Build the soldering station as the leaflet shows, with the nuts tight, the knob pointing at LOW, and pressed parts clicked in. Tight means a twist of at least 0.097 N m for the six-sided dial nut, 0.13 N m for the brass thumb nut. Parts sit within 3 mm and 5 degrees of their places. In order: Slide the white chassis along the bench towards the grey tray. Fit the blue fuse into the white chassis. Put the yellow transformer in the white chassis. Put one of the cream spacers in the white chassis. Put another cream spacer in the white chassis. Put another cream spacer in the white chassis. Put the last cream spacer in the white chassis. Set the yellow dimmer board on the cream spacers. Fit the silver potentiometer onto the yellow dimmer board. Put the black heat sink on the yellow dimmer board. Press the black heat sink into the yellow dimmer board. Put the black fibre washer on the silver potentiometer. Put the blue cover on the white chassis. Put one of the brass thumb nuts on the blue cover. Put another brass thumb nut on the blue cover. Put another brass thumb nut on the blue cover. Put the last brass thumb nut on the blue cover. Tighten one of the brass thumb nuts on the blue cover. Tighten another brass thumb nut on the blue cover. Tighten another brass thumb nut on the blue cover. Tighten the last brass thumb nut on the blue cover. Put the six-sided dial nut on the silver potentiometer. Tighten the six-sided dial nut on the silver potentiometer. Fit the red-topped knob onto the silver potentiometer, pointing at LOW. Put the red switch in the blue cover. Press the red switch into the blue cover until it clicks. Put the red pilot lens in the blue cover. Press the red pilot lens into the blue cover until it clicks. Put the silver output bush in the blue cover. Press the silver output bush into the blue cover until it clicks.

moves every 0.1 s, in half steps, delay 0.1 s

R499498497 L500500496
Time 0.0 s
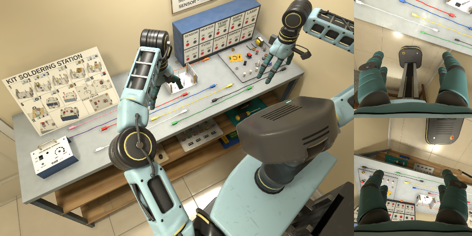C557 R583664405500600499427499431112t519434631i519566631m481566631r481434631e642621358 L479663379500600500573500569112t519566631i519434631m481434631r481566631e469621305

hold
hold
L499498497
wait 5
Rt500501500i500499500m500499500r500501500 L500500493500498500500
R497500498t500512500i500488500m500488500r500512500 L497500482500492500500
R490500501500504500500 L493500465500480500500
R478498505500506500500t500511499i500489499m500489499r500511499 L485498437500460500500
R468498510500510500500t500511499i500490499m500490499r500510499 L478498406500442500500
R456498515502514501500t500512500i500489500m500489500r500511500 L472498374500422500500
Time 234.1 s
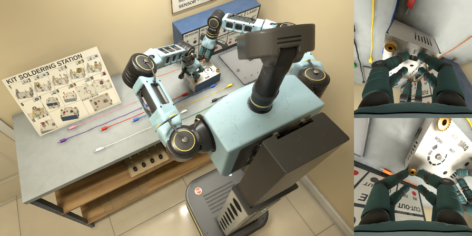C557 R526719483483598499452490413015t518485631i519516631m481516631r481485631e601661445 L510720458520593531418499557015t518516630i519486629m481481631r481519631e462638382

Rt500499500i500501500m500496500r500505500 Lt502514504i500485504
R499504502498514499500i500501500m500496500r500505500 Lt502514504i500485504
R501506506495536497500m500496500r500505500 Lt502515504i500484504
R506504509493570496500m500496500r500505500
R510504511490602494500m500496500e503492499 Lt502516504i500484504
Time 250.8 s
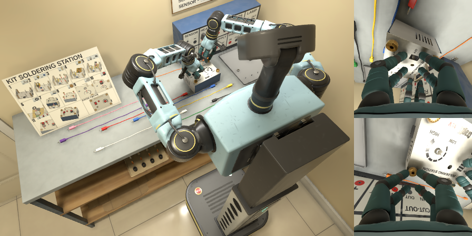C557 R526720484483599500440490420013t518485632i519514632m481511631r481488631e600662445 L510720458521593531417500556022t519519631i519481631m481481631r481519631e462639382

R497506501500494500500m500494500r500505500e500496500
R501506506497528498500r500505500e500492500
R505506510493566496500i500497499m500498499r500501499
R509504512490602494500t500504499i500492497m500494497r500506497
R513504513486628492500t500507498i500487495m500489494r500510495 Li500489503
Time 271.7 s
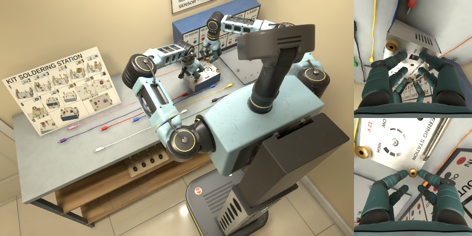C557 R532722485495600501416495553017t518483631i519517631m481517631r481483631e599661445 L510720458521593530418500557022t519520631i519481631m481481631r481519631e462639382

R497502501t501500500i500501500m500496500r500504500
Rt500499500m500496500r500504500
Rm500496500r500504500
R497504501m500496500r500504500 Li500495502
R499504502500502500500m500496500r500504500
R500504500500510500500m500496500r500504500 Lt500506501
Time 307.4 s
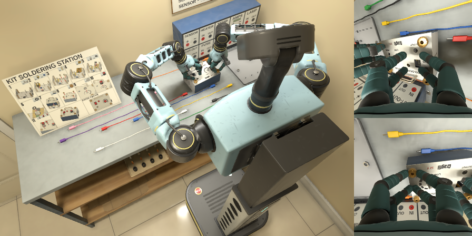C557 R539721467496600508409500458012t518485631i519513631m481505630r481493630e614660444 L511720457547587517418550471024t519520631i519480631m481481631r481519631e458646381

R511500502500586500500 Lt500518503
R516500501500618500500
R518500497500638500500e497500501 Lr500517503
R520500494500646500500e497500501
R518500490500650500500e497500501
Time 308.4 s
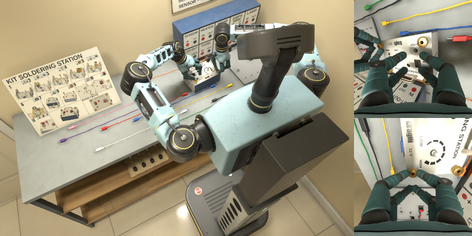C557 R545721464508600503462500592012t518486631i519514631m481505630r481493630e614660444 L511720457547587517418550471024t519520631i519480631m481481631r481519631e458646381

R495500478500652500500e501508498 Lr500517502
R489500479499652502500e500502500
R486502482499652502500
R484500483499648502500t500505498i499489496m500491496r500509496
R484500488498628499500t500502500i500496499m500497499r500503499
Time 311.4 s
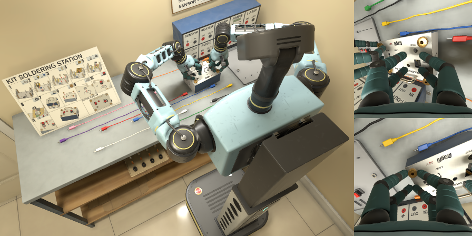C557 R540721467500600509400500495015t518484631i519515631m481506631r481492632e614660444 L511720457547587516418550472024t519520631i519480631m481481631r481520631e458647381

R518500490500650500500
R516500486500652500500
R512500484500652500500r500511495e498506499 Lt499517503
R510500480500652500500i500488495e497500501
R504500479500652500500
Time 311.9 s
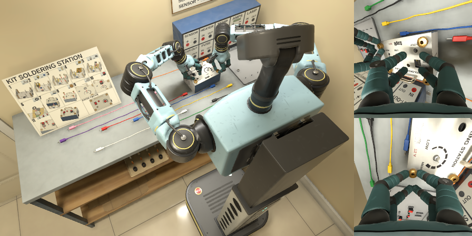C557 R544721465507600505443500582012t518486630i519514631m481505630r481493630e614661444 L511720457547587516418550472024t519520631i519480631m481481631r481520631e458646381

R500500477500652500500
R495500478499652502500
R492500479497652501500
R486500482497652501500e501508498
R484500483498648499500t500505498i500490496m500492496r500508496e501506498
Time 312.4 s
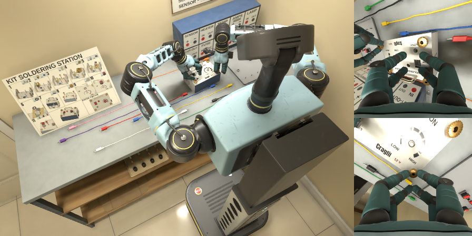C557 R545721461508600496542500591012t518487630i519515631m481505630r481493630e614662444 L511720457547587516418550471024t518520631i519480631m481481631r481520631e458647381

R484500488500630500500t500502500i500497499m500497499r500503499e500500500
R486500492500600500500t500499500i500501500m500501500r500499500e500502500
R493500496500544500500t500497500i500503500m500503500r500497500
R499498502500486500500t500495500i500504500m500505500r500495500
R507500507500428500500
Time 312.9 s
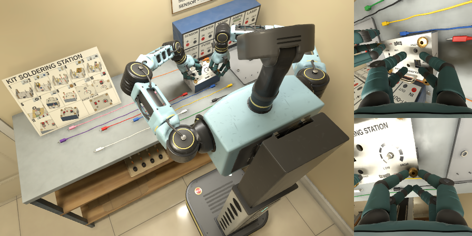C557 R542721458503600492594500533016t518485631i519517631m481507631r481492631e614663444 L511720457547587516418550471024t518520631i519480631m481481631r481520631e458646381

R513500510500388500500t500499500m500505500r500495500
R514500516501364498500i500499500m500508500r500493500 Lt500516503
R513500517501354498500t501500500i500499500m500508500e496488502
R506500520501350498500e496484502
R502500523500348500500
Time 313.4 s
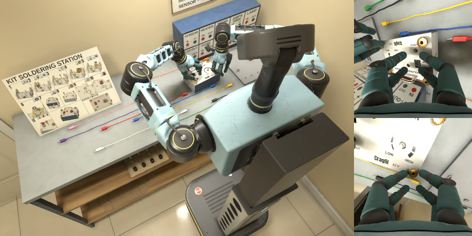C557 R544721460507600496551500586021t518482631i519519631m481515631r481484631e614662444 L511720457547587516418550471024t518520631i519480631m481481631r481520631e458646381

R500502523498348499500
R495500523501348498500
R492502521501348498500
R487500518501348498500t500504500i500496500m500496500r500504500e500494500
R483502516501348498500e500492500
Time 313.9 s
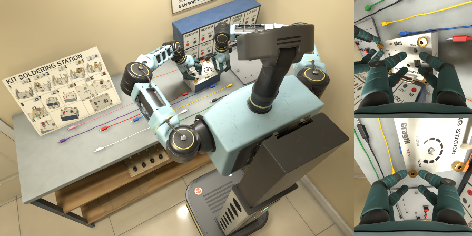C557 R544721465508600504452500588021t519482631i519519631m481518631r481482631e614661444 L511720457547587516418550472024t518520631i519480631m481481631r481519631e458647381

R481502512500348500500t500504500i500496500e500492500
R477502507500348500500t500499500i500495500m500496500r500504500e500494500
R478502505500352500500i500501500m500496500e500498500
R480502502501372498500i500501500r500504501e500498500
R484500499501398498500m500496501r500504501e500500500
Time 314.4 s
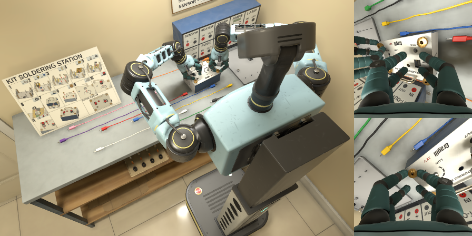C557 R541721467500600509400500504015t519483631i519515631m481513631r481487631e614660444 L511720457547587516418550472024t518520631i519480631m481481631r481520631e458646382

R489500498500434500500m500496500r500504500e500500500
R494500499500464500500m500496500r500505500e500500500
Rm500495500r500505500
Rr500504500
Rt500503499i500494498m500496498r500504498
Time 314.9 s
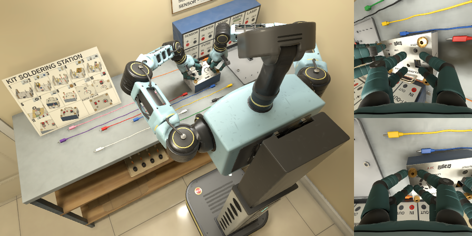C557 R539721467497600508409500458017t519483631i519516631m481508631r481493631e614659444 L511720457547587516418550472024t518520631i519480631m481481631r481520631e458646382

Rt500507498i500489496m500491495r500509495
R499502502500504500500t500509497i500486495m500488493r500513493
R501502503500522500500
R505502503499546502500
R511502505499580502500
R514502504499608502500m500489495
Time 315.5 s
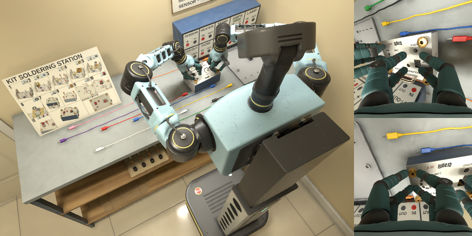C557 R539721467497600508406500467013t519485630i519514631m481506630r481495631e614660444 L511720457547587516418550472024t518520631i519480631m481481631r481520631e458646382

R518502502500628500500e497500501
R518502497500636500500
R519502493500638500500
R516502489500640500500
R513502487498640499500
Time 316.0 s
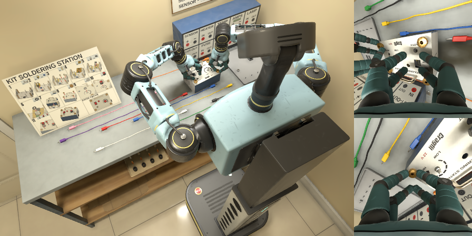C557 R543721467503600508411499546012t519485630i519513631m481506630r481495631e614660444 L511720457547587516418550472024t518520631i519480631m481481631r481519631e458646382

R511502483498640499500e498506499 Lt501516503
R509502482500640500500e497502501
R508502484500638500500t500505498i500491496m500492496r500509496
R507502485500620500500t500501500i500497499m500497499r500503499 Lr500517503
R501500487500592500500t500498500i500501500m500501500r500499500
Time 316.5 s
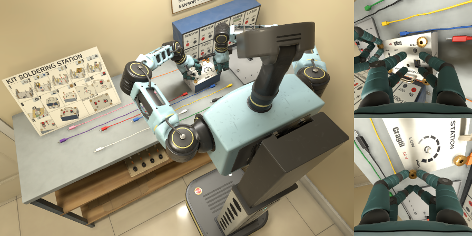C557 R545721463508600502486500599012t519486630i519514631m481506630r481495631e614662444 L511720457547587516418550472023t519519631i519480631m481481631r481519631e458646381

R499500494498538499500t500497500i500503500m500503500r500497500 Lt501517503
R498500503498482499500t500496500i500504500m500504500r500495500
R500500512500424500500
R498500518500382500500t501500500i500501500m500505500r500495500e499488502
R493500522500356500500t500501500m500508500r500492500
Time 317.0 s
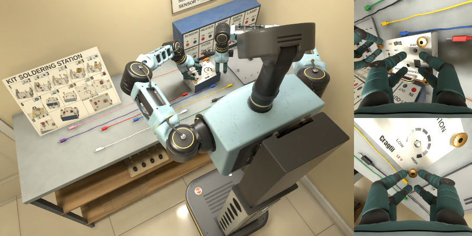C557 R545721462509600499507500600021t519481630i519518631m481510631r481490631e614663444 L511720457547587516418550472023t519519631i519480631m481481631r481519631e458646381

R489500521500350500500 Lt500518503r500518503
R488502519501366498500r500494500
R490502513501392498500m500503500r500497500
R493502507500432500500t500499501
R495500504500464500500
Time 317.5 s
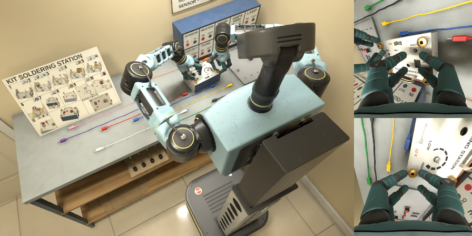C557 R544721466506600506425500566020t519482630i519518631m481518631r481482631e614661444 L511720457547587516418550472023t519519631i519480631m481481631r481519631e458646381

hold
hold
hold
hold
Rt500506500i500495500m500496501r500505500
hold
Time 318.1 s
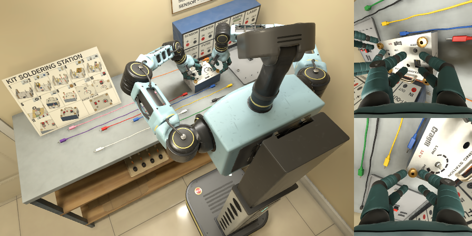C557 R543721466504600507416500553021t519481631i519518631m481519631r481481631e614661444 L511720457547587516418550472024t519519631i519480631m481481631r481519631e458646381

R499502502t500506500i500495500m500496500r500505500 Lr500518503
R499504502t500501500i500498500m500494500r500505500
Ri500500499m500494500r500505500
Rt500500499m500495500r500505500
Rm500494500r500505500
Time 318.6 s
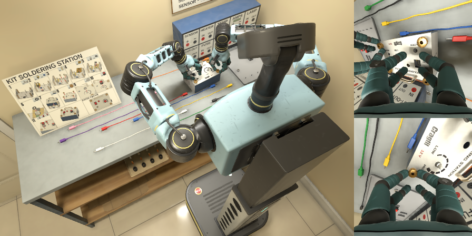C557 R543721467504600507416500554014t519485632i519515631m481512631r481488631e614661444 L511720457547587516418550472024t519519631i519480631m481481631r481519631e458646381

R498504499m500494500r500505500
R500502500500510500500m500497500r500503500
R501502498500522500500t500512496i500484494m500485492r500515492
R504502498500538500500t500522489i500469483m500471479r500529480e497496501 Lt500518503
R505502496500552500500t500529483i500461473m500463468r500537469
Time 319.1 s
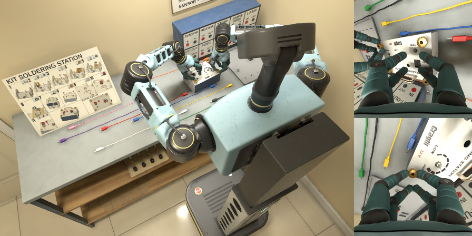C557 R543722466505600507418500557012t519486631i519514630m481506631r481494631e614661444 L511720457547587516418550472024t519519631i519480631m481481631r481519631e458646381

R504500493500560500500
R504500493500564500500 Lr500518503
R503500495500558500500i500461472
R502500497500546500500
R501500498500530500500
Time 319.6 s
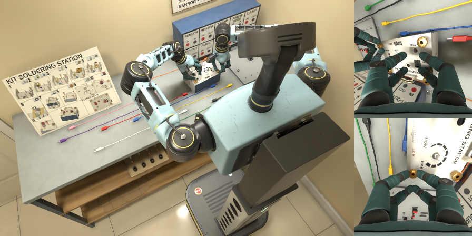C557 R544722465507600505445500583010t518487630i519513630m481504630r481495630e614661444 L511720457547587516418550472024t519519631i519480631m481481631r481519631e458646382

hold
hold
hold
Lt501519503
hold
Rt501521489i500469481m500471479r500529479
